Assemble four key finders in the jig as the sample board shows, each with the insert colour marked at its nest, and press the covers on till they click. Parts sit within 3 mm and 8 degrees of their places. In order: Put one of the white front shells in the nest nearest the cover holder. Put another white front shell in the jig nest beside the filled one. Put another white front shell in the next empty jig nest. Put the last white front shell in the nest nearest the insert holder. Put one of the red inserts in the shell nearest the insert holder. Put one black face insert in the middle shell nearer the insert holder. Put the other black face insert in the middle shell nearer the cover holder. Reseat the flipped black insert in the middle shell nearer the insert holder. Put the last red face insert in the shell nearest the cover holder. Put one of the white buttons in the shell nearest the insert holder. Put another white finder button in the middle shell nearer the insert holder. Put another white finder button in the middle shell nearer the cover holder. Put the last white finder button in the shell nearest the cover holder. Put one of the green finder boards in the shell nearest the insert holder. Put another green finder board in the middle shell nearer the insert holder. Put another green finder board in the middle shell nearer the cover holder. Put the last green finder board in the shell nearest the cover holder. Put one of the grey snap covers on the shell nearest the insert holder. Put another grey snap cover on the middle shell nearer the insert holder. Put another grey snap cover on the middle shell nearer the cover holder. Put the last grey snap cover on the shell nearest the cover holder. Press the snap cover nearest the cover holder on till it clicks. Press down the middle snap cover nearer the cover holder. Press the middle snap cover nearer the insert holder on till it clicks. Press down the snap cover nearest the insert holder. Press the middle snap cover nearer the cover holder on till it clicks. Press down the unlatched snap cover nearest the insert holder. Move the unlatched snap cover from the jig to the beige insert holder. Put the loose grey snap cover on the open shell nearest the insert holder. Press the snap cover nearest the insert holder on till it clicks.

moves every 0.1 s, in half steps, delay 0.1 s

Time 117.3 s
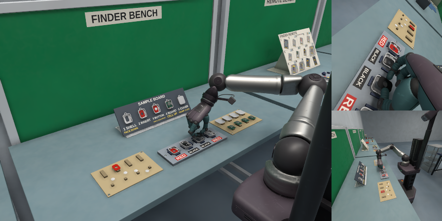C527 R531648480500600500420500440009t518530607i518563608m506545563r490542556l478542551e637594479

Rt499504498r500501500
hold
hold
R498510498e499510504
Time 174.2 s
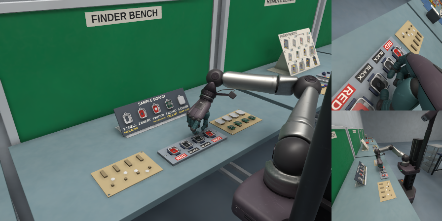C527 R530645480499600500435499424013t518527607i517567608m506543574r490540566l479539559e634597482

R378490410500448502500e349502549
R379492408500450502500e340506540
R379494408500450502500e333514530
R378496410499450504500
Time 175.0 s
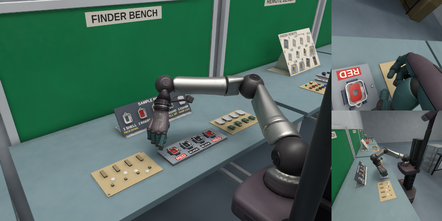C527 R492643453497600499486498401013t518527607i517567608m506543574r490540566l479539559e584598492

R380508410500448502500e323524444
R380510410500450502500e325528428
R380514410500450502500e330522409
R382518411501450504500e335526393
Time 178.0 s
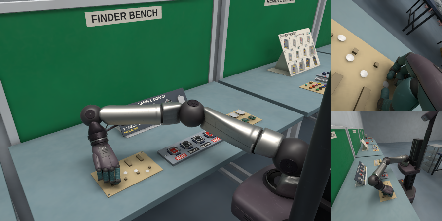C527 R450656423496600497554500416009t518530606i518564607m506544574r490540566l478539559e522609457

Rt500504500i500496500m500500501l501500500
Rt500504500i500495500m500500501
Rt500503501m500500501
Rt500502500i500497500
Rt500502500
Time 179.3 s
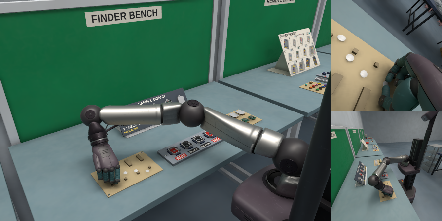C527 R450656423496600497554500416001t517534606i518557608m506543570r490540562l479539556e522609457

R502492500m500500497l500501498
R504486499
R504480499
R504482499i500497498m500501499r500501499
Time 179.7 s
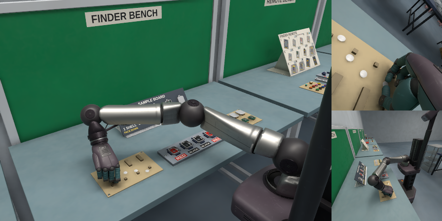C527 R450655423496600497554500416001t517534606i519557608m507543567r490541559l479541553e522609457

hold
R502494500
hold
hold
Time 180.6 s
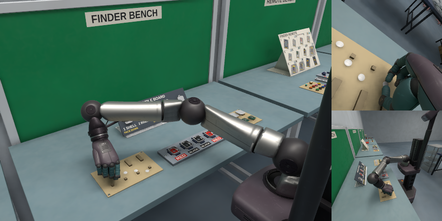C527 R451651423497600498550500414001t517534606i518557608m507544566r490542558l479541553e522607457

R584454558499530492500e583478592
R602460571499532492500m500500501e604474601
R613470577502532490500t501502499e622482602
R617480579502532490500
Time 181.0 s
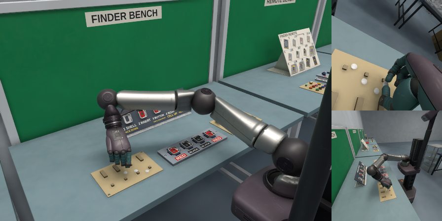C527 R464645432501600498536498407001t517535606i518557608m507544567r490542559l478541554e534603470

R619488579500532490500r500500501l501499501
R621492582500532490500m500500501
R621500582500532490500e638490562
R619506581502532490500e636494552
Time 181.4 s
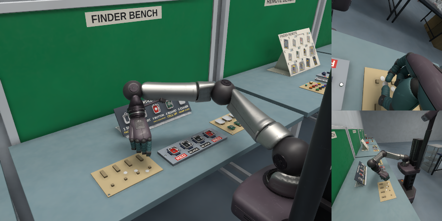C527 R482643445505600498519497402001t518534606i518557608m507544567r490542560l479540555e555601484

R612512574502532490500e627504542
R601518566502530490500e621502531
R577524551499528492500
R551526534499524492500
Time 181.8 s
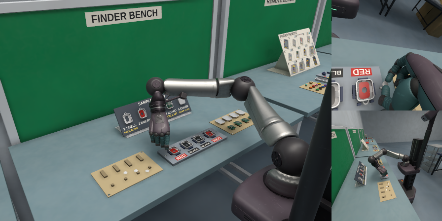C527 R500645456510599497502497400001t518534606i518557608m507544568r490542560l479540555e576600491

R527520518
R513512508501510496500
hold
hold
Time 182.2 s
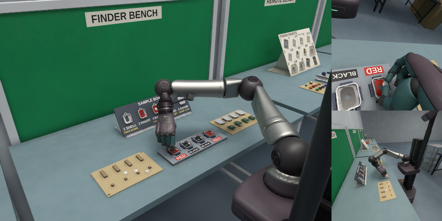C527 R504648460513599496493497400001t518534606i518557608m507544568r490542560l479540555e584601493

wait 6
R500508498500498502500
R501518496
R501522496
R500520498
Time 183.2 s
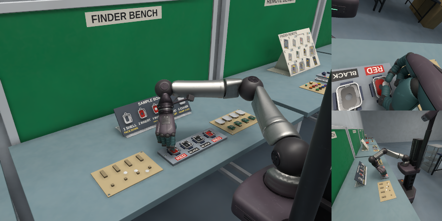C527 R504649460513599496493497400001t518534606i518557608m507544568r490542560l479540555e584601493

R502512498
R502508498
hold
hold
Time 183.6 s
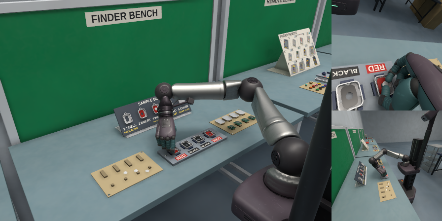C527 R504652459512599496493497400001t518534606i518557608m507544568r490542560l479540555e584602493

hold
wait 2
R502500500t499502499i500499499
Rt500501500i500499500
Rt500499500i500501500
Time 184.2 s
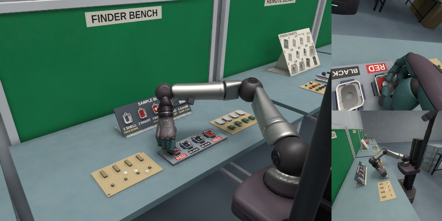C527 R504652459512599496493497400001t518534606i518557608m507544568r490542560l479540555e584602493

Rt501497500i500502500
R502498500
Rt500499500i500503500m500500502r500500502l500500502
Rm500499503
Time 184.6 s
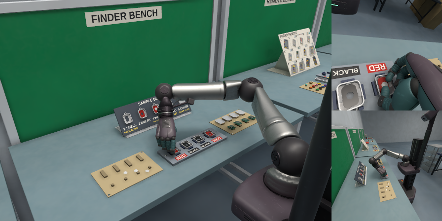C527 R504652459512599496493497400004t518532606i518559608m507544568r490542560l479540555e584602493

hold
Rm500500503r500499503l500500502
Rm500500503l500499502
Rr500499503l500499502
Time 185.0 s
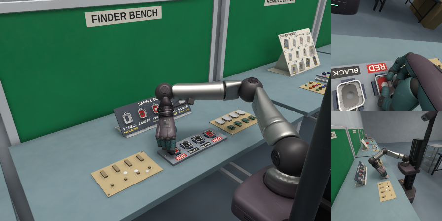C527 R504652460512599496493497400004t518533606i518561608m507544572r490541564l479540558e584602493

Rm500500502
Rl500500501
R500496498
R500486498502498500500
R495472493502494500500t499495500i499506500
R473462480499484504500
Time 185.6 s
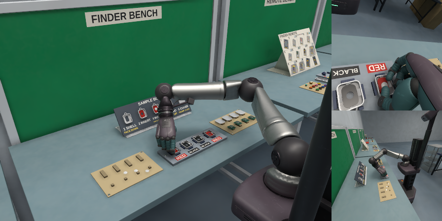C527 R504652460512599496493497400004t518533606i518561608m507543574r490540566l478539559e584602493

R445458461499474508500e425496486
R416466442498466510500t500498500e390504477
R397474431500462512500e368506465
R387486423500460512500e358510453
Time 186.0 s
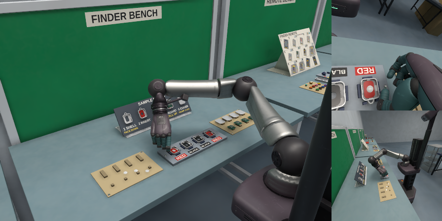C527 R498646455510600497504497400012t517528606i518567608m507544574r490540566l478539559e575601491

R383494421498460512500
R383502419498460512500
R385512421498460512500
R392522426500460512500
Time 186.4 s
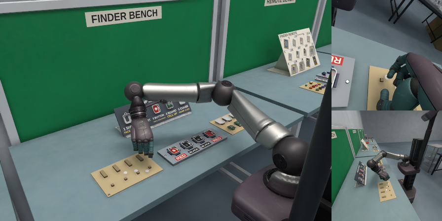C527 R479645444504600498526497403013t518527606i517567608m507544574r490540566l478539559e553602483

R405532434500460512500e388526414
R433536451500464512500e417526432
R458536469500470510500e443528453
R480524485499480508500e471518475
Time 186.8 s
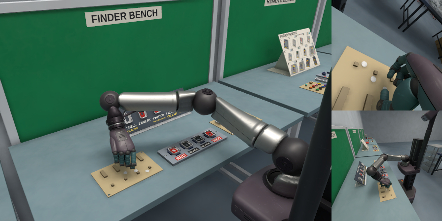C527 R463649433499600498546499411013t518527606i517567608m507544574r490540566l478539559e534605470

hold
hold
hold
hold
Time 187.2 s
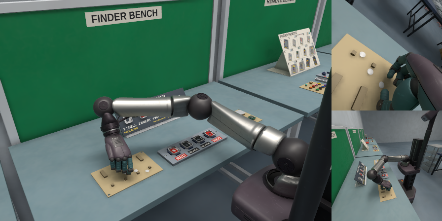C527 R460652431496600497554500416013t518527606i517567608m507544574r490540566l478539559e531607467

R504508499t500502500i500499500
R507518497502498500500t500503499i500497499m500500499r500500499l501500499
R507524497t500503500i500497500m499500500r499500500l501500500
R504520499i500498499
Ri500499501m500500501r500500501l500500501
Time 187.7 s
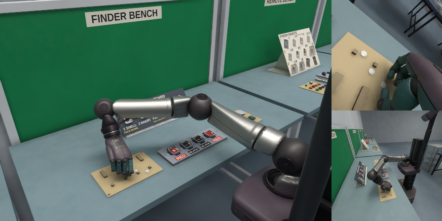C527 R460655431496600498554500416009t518530606i518565607m506543574r490540565l479539559e531608468

R502506500i500498499m501500500r500500499l500500499
Rt500499500i500500501r501500500l500500501
Rt500501499i500497499m500500499r500500499l500500499
Rt500503499m500500497r500500497l500500498
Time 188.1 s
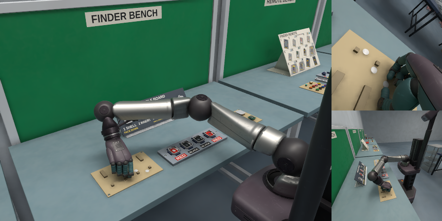C527 R460656431496600498554501416008t517530606i518563607m507543574r490540566l479539559e531609468

Ri500497499l501500497
Ri500497499m500500497r500500497
Rt500502500m500500497r500500497l501501498
Ri500498500m500500497l500500498
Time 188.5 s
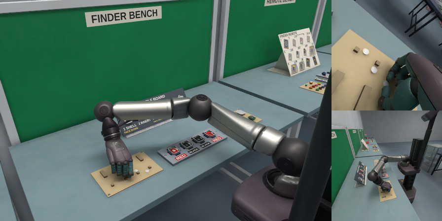C527 R460656431496600498554500416003t518533605i518560606m507543570r490540562l479539557e531609468

Rt500502500m500500497r500501497l500500498
Rt500502501i500499502m499500506r500500505l500499504
Rt501500500i500500501m499500506
Rt500502499i500498499m500500502r500500502l500500501
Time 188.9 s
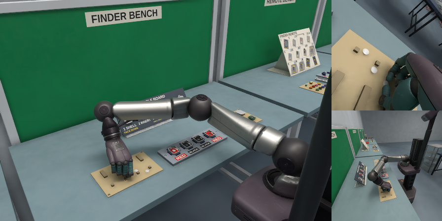C527 R460656431496600498554500416000t518535606i518559607m506543571r490540563l479539557e531609468

Rm500500497r500500497
Ri500497499r500500497
Rm500500497r500500497l501501498
R502496498t500503499m500500497r500500497l501501498
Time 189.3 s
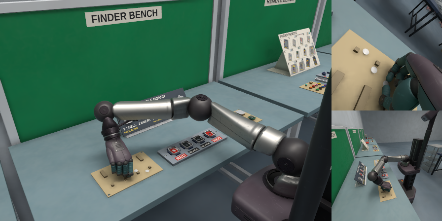C527 R460656431496600498554500416000t518535606i518558607m506543570r491540562l479539557e531609468

Rm500500497l500501498
R502496500m500501498r499501498l500500498
R502492500
R504486501
